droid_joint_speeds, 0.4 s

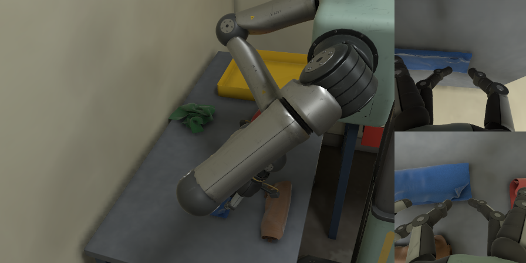R joints 75 -6 -140 119 -83 -59 -36, 332 -84 62, 52 -2 -86, -1 -100 1, 30, tips 0 -25 145, 23 102 130, 0 23 146, -23 100 132. L joints 49 28 -106 122 -83 -80 98, 329 105 62, 51 -3 -86, 1 100 -3, 31, tips 0 25 145, 23 -103 129, 0 -23 147, -23 -103 129. Torso joints 873. Base. Camera 60 932 998, 32 -73 -61, -94 -35 -7

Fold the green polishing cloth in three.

[0.28, -0.45, -0.23, 0.27, 0.01, 0.25, 0.62, 0.76, 0.000, 0.000, 0.000, 0.000, 0.000, 0.000, 0.000, 0.000, 0.000, 0.000, 0.000, 0.000, -0.85, 0.34, 1.00, 0.31, 0.40, -0.26, -1.23, 0.75, 0.000, 0.000, 0.000, 0.000, 0.000, 0.000, 0.000, 0.000, 0.000, 0.000, 0.000, 0.000, -0.004, 0.000, 0.000, 0.000]
